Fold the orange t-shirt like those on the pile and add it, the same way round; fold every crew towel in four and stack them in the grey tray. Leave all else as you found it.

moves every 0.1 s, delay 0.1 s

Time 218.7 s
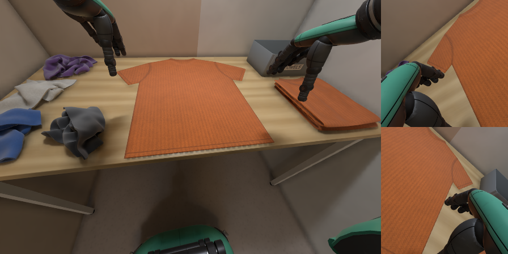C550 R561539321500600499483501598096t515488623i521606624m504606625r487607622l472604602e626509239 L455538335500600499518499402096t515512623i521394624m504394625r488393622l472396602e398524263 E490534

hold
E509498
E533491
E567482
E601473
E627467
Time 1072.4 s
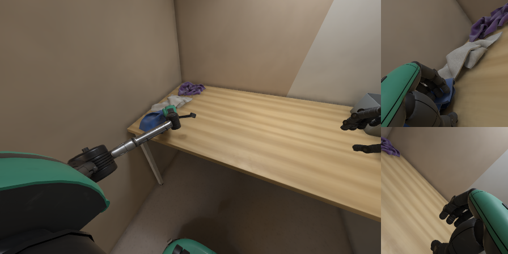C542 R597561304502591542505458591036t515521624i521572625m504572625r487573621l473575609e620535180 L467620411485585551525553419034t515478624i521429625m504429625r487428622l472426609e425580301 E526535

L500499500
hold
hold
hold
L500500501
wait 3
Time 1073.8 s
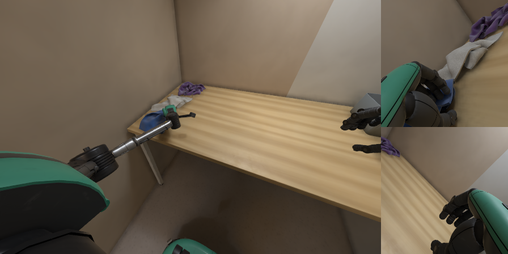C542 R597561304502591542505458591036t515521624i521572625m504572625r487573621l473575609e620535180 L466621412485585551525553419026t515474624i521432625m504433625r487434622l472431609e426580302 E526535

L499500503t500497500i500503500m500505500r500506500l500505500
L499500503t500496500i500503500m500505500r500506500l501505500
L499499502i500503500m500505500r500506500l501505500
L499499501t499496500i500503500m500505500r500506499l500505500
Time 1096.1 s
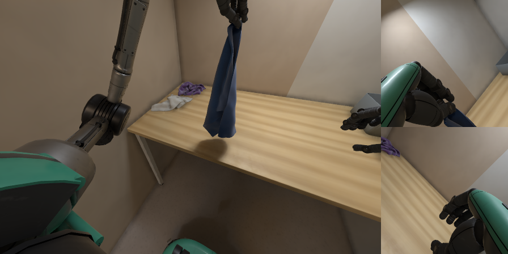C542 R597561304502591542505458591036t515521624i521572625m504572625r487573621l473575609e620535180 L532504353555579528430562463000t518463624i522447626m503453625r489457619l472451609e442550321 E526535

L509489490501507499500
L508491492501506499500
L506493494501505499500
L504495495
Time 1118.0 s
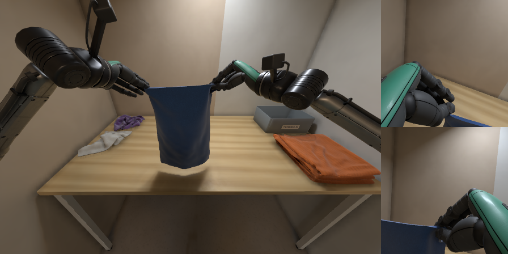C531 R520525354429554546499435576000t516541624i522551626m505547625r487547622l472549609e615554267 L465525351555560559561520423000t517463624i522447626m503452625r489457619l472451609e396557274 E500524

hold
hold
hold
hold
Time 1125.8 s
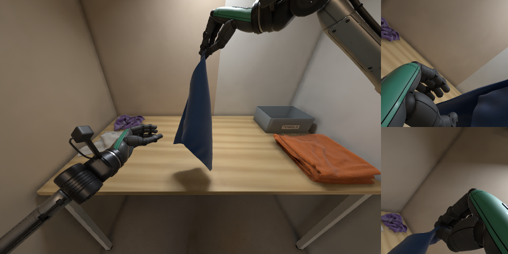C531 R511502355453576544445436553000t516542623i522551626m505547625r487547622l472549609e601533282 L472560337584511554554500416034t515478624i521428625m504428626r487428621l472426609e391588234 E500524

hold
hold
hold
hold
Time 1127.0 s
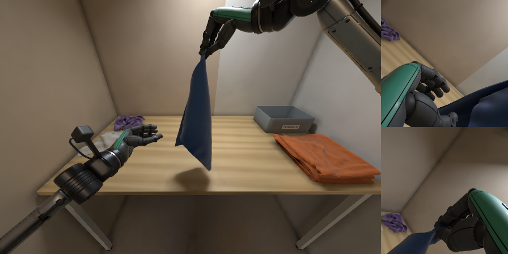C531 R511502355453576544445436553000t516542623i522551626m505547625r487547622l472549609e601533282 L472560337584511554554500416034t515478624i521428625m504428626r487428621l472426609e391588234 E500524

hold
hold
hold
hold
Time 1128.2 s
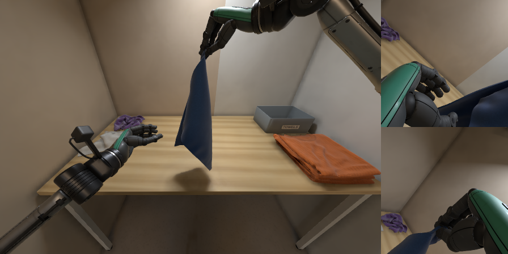C531 R511502355453576544445436553000t516542623i522551626m505547625r487547622l472549609e601533282 L472560337584511554554500416034t515478624i521428625m504428626r487428621l472426609e391588234 E500524

hold
hold
hold
hold
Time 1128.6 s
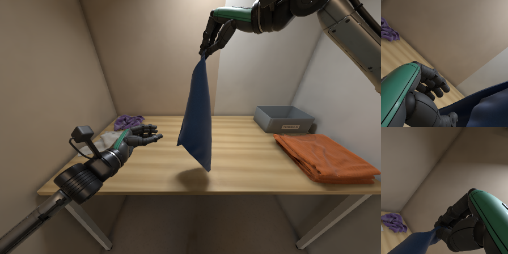C531 R511502355453576544445436553000t516542623i522551626m505547625r487547622l472549609e601533282 L472560337584511554554500416034t515478624i521428625m504428626r487428621l472426609e391588234 E500524

hold
hold
hold
hold
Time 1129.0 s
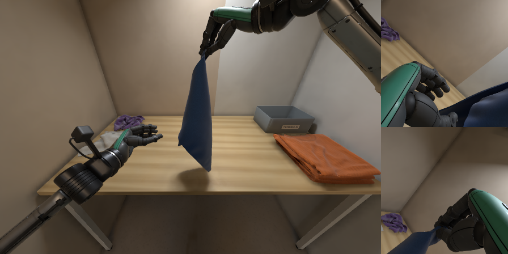C531 R511502355453576544445436553000t516542623i522551626m505547625r487547622l472549609e601533282 L472560337584511554554500416034t515478624i521428625m504428626r487428621l472426609e391588234 E500524

hold
hold
hold
hold
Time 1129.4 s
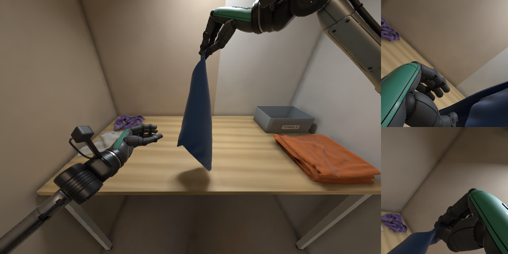C531 R511502355453576544445436553000t516542623i522551626m505547625r487547622l472549609e601533282 L472560337584511554554500416034t515478624i521428625m504428626r487428621l472426609e391588234 E500524

hold
hold
hold
hold
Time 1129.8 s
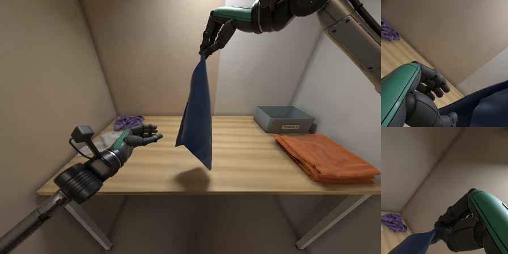C531 R511502355453576544445436553000t516542623i522551626m505547625r487547622l472549609e601533282 L472560337584511554554500416034t515478624i521428625m504428626r487428621l472426609e391588234 E500524

hold
hold
hold
hold
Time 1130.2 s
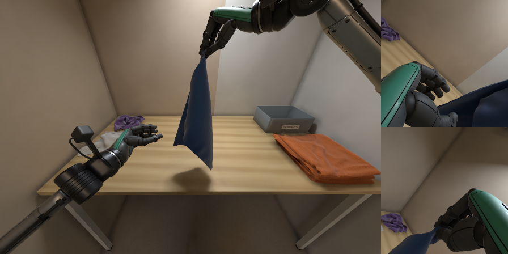C531 R511502355453576544445436553000t516542623i522551626m505547625r487547622l472549609e601533282 L472560337584511554554500416034t515478624i521428625m504428626r487428621l472426609e391588234 E500524

hold
hold
hold
hold
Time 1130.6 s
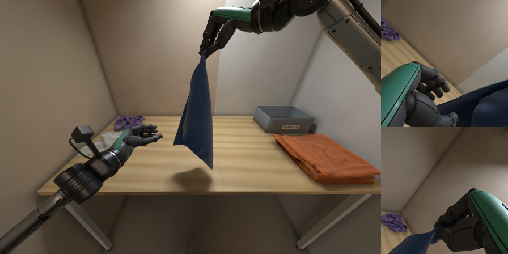C531 R511502355453576544445436553000t516542623i522551626m505547625r487547622l472549609e601533282 L472560337584511554554500416034t515478624i521428625m504428626r487428621l472426609e391588234 E500524

hold
hold
hold
hold
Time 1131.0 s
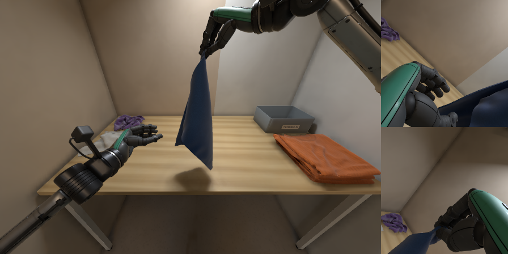C531 R511502355453576544445436553000t516542623i522551626m505547625r487547622l472549609e601533282 L472560337584511554554500416034t515478624i521428625m504428626r487428621l472426609e391588234 E500524

hold
hold
hold
hold
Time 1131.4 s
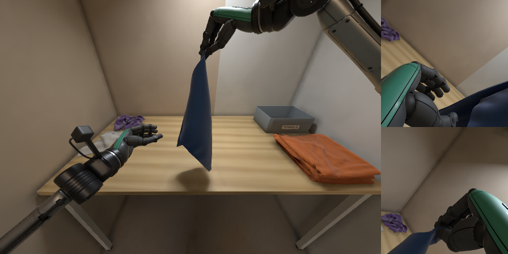C531 R511502355453576544445436553000t516542623i522551626m505547625r487547622l472549609e601533282 L472560337584511554554500416034t515478624i521428625m504428626r487428621l472426609e391588234 E500524

hold
hold
hold
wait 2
L500500500500501499500
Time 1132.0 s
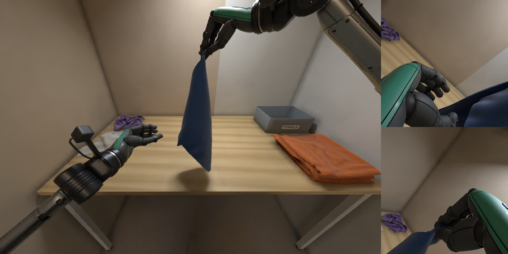C531 R511502355453576544445436553000t516542623i522551626m505547625r487547622l472549609e601533282 L472560337584511554554500416034t515478624i521428625m504428626r487428621l472426609e391588234 E500524

R499499501
R499498502 L500500501501500498500
R498497502500499499500 L500500501502500498500
R497497502 L500500502502500497500
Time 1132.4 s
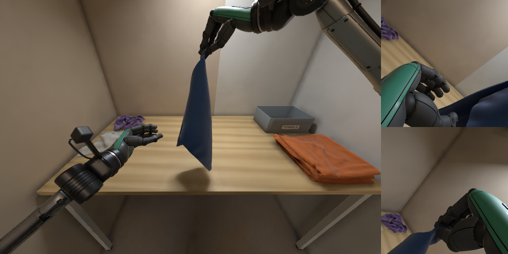C531 R511501356453577544445436553000t516542623i522551626m505547625r487547622l472549609e600533283 L472560338584509553553500415034t515478624i521428625m504428626r487428621l472426609e392588234 E500524

R496496504500499500500 L499499502502501496500
R496495505500499500500 L499499503503501495500
R496494506 L500500503503501494500
R495494506500498500500 L500500504504501494500
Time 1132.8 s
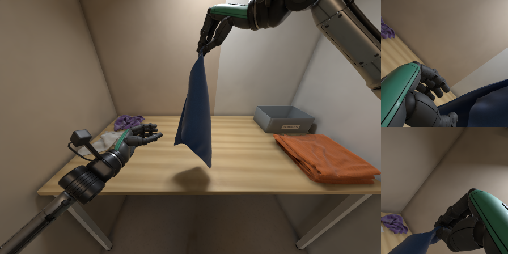C531 R509500357453577543444436552000t516542623i522551626m505547625r487547622l472549609e598532284 L472559339585503552552500415034t515478624i521428625m504428626r487428621l472426609e394590233 E500524

R495494507 L500499504504501493500
R494493507501498500500 L500499504504501493500
R495493507 L500499504504501493500
R495494506500498500500 L500500504504501493500
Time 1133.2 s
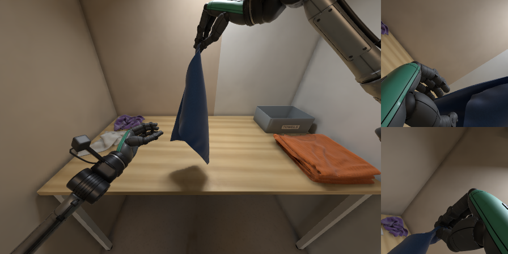C531 R507498360452577542442436551000t516542623i522551626m505547625r487547622l472549609e594530286 L472559340586492551551499414034t515478624i521428625m504428626r487428621l472426609e399595231 E500524

R495494506 L500500504504501493500
R494493507500498501500 L500500504504501493500
R494493507 L500499504504501493500
R494493507500499500500 L500499504503501493500
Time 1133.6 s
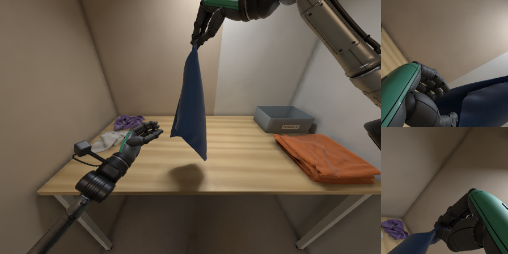C531 R505495363451577541441436549000t516543623i522551626m505547625r487547622l472549609e590529288 L472558342585481549550500413034t515478624i521428625m504428626r487428621l472426609e404600230 E500524

R495493507501499500500 L500499504503501493500
R495493507501498500500 L500499504504502493500
R495494507500498500500 L500500505504501493500
R494494507500498500500 L500499505504501493500
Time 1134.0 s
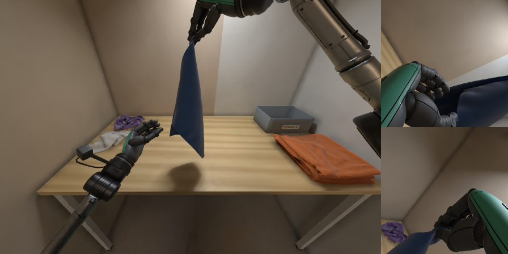C531 R503493366450576541440436548000t516543623i522551626m505547625r487547622l472549609e586527290 L472557344583470546548499412034t515478624i521428625m504428626r487428621l472426609e410603230 E500524

R494494507 L500499504504501493500
R495493507500498500500 L500499504504501493500
R495493506 L501499504504501493500
R495494506501499500500 L501499504504501494500
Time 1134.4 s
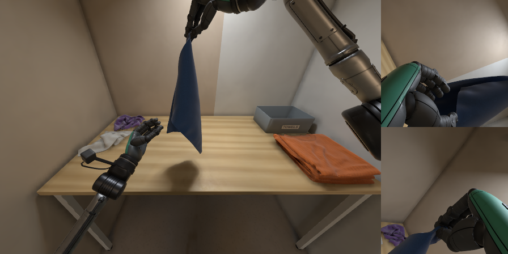C531 R500490369449577539439436546000t516543623i522551626m505547625r487547622l472549609e581524292 L472557346580458542547499411034t515478624i521428625m504428626r487428621l472426609e416606231 E500524

R495495506501499500500 L501499504503501494500
R496495506500499500500 L500500503503501495500
R496495504500499500500 L500500503502501495500
R497496503500499500500 L500499502502501496500
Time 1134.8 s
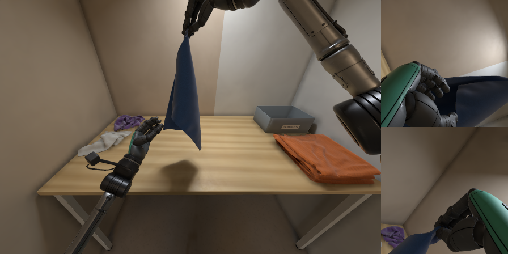C531 R498488372448577538438436546000t516543623i522551626m505547625r487547622l472549609e576522293 L472556347577450539545500411034t515478624i521428625m504428626r487428621l472426609e422608232 E500524

R498497503 L500499502502501497500
R499497502
L500499500501500499500
hold
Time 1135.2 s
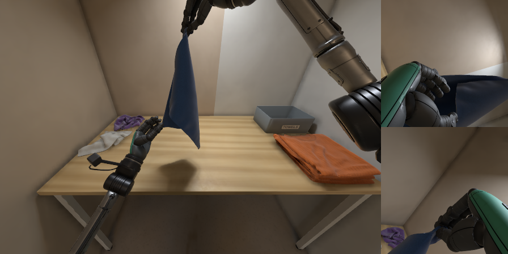C531 R497487373448577538438436545000t516543623i522551626m505547625r487547622l472549609e573520293 L472556348576446537544500410034t515478624i521428625m504428626r487428621l472426609e424609233 E500524

L500500500
hold
R500500500500499500500
hold
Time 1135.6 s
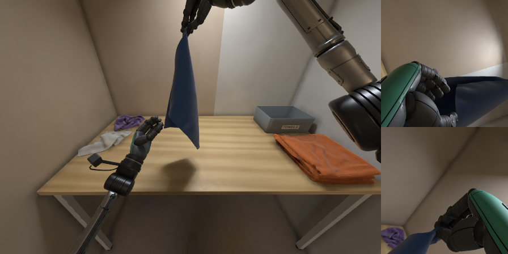C531 R497487373448577538438436545000t516543623i522551626m505547625r487547622l472549609e573520293 L472556348575445537544500410034t515478624i521428625m504428626r487428621l472426609e424609233 E500524

hold
hold
hold
hold
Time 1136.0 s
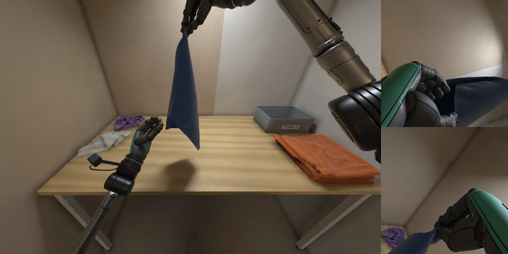C531 R497487373448577537438436545000t516543623i522551626m505547625r487547622l472549609e573520293 L472556348575445537544500410034t515478624i521428625m504428626r487428621l472426609e424609233 E500524

hold
hold
hold
hold
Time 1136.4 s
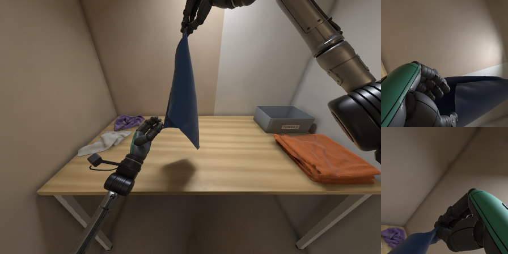C531 R497487373448577537438436545000t516543623i522551626m505547625r487547622l472549609e573520293 L472556348575445537544500410034t515478624i521428625m504428626r487428621l472426609e424609233 E500524

hold
hold
hold
hold
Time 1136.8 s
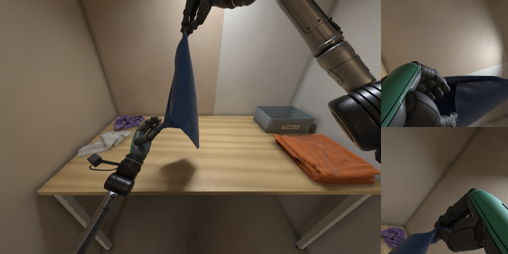C531 R497487373448577537438436545000t516543623i522551626m505547625r487547622l472549609e573520293 L472556348575445537544500410034t515478624i521428625m504428626r487428621l472426609e424609233 E500524

hold
hold
hold
hold
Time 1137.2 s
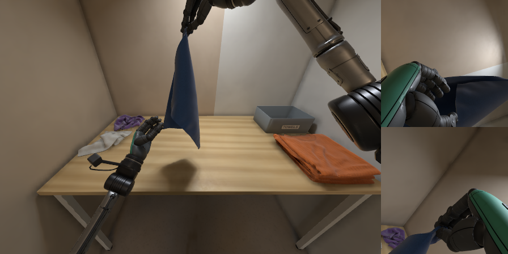C531 R497487373448577537438436545000t516543623i522551626m505547625r487547622l472549609e573520293 L472556348575445537544500410034t515478624i521428625m504428626r487428621l472426609e424609233 E500524

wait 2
L499499501500501500500
L498499502500503500500
L497499504500506501500
L496499506499509501500
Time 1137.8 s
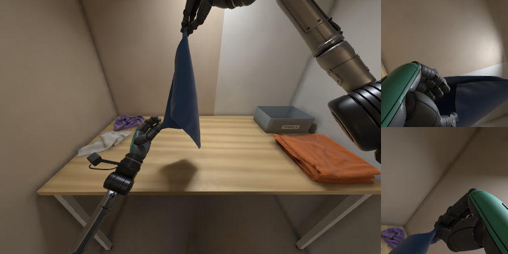C531 R497487373448577537438436545000t516543623i522551626m505547625r487547622l472549609e573520293 L472556349576445536543500410034t515478624i521428625m504428626r487428621l472426609e422608234 E500524

L494497508499512502500
L493497510500514502500
L494497511500515502500e464469525
R500499500 L495498512500516502500e470468526
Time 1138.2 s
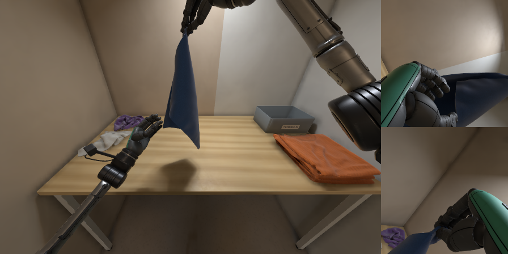C531 R497487373448577537438436545000t516543623i522551626m505547625r487547622l472549609e573520293 L470555351581447526531500405034t515478624i521428625m504428626r487428621l472426609e408600241 E500524

L497498512499517502500e473465528
L497497512499516502500e477463529
L498497512500516502500e484464529
L499497512500516502500e491467530
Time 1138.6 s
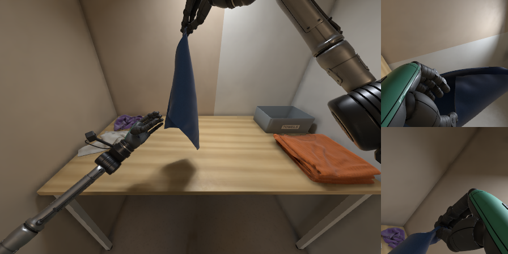C531 R497487373448577537438436545000t516543623i522551626m505547625r487547622l472549609e573520293 L469555355586449504505500400034t515478624i521428625m504428626r487428621l472426609e397586252 E500524

L500498512500516502500e498471530
L502498513500516502500e505475530
L503497513501516502500e511479530
L505498511500515502500e514480530
